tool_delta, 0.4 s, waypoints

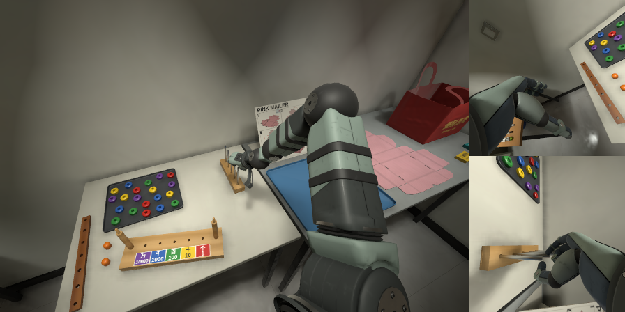R 18 573 567, 14 89 43, -87 -10 48, 9, tips 14 24 90, 15 55 92, 5 37 62, -8 34 56. L -529 403 119, 0 100 -1, 72 0 -70, 81, tips 13 10 103, 18 -89 104, 3 -89 105, -11 -90 102. Base. Head -38 42. Camera 711, 0 67 74, 100 0 0

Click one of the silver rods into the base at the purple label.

R507498513500500500492t500505500i500493500m499500501r500500500 L500500500501500502500 B500500500
